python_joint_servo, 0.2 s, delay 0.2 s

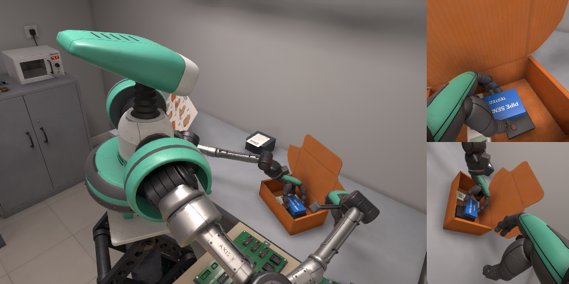R joints 39 60 -30 96 92 -62 -49, 531 -274 190, 23 5 -97, 46 87 15, 67, tips 15 6 124, 24 88 126, 6 88 126, -10 40 66, -22 39 60. L joints 40 10 -48 75 25 -50 53, 574 -68 42, -1 -47 -88, -100 3 0, 50, tips 14 -14 125, 24 -78 126, 7 -80 125, -10 -43 56, -22 -42 51. Torso joints 322. Base. Camera -92 -680 843, 36 77 -54, 92 -39 5
right.servo_j([0.676, 1.053, -0.515, 1.681, 1.606, -1.077, -0.850])
right.gripper.move(0.067)
right.move_thumb(0.015, 0.006, 0.124)
right.move_index(0.024, 0.088, 0.126)
right.move_middle(0.006, 0.088, 0.126)
right.move_ring(-0.010, 0.040, 0.066)
right.move_little(-0.022, 0.039, 0.060)
left.servo_j([0.702, 0.168, -0.845, 1.307, 0.429, -0.877, 0.921])
left.gripper.move(0.050)
left.move_thumb(0.014, -0.014, 0.125)
left.move_index(0.024, -0.078, 0.126)
left.move_middle(0.007, -0.080, 0.125)
left.move_ring(-0.010, -0.043, 0.056)
left.move_little(-0.022, -0.042, 0.051)
torso.move(0.322)
base.move(0.000, 0.000, 0.000)

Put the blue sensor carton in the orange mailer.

right.move_index(0.024, 0.089, 0.126)
left.servo_j([0.699, 0.165, -0.846, 1.302, 0.425, -0.871, 0.921])
left.gripper.move(0.055)
left.move_thumb(0.015, -0.011, 0.125)
left.move_index(0.024, -0.081, 0.126)
left.move_middle(0.007, -0.083, 0.125)
left.move_ring(-0.011, -0.044, 0.055)
left.move_little(-0.022, -0.041, 0.051)
